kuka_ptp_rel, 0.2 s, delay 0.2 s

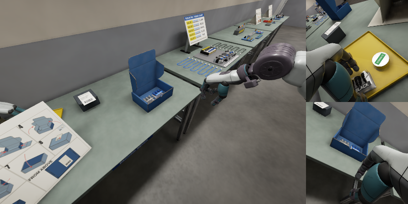R joints 110 76 -84 126 81 -56 15, 604 -268 211, -1 0 -100, 80 60 -1, 16, tips 21 33 153, 23 83 155, 9 55 93. L joints 104 74 -102 47 139 -81 -108, 599 778 40, -1 1 -100, -33 94 1, 66, tips 21 -15 153, 30 -101 155, 6 -101 154. Torso joints 471. Base. Camera 203 0 585, 71 0 -70, 0 -100 0

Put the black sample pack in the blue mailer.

R: PTP_REL {A1 0.05, A2 -0.16, A3 0.01, A4 0.02, A5 -0.11, A6 -0.13, A7 0.20}
R: GRIP(15.6)
L: PTP_REL {A1 -0.47, A2 -0.14, A3 0.09, A4 0.06, A5 0.24, A6 0.35, A7 -0.10}
L: GRIP(65.7)
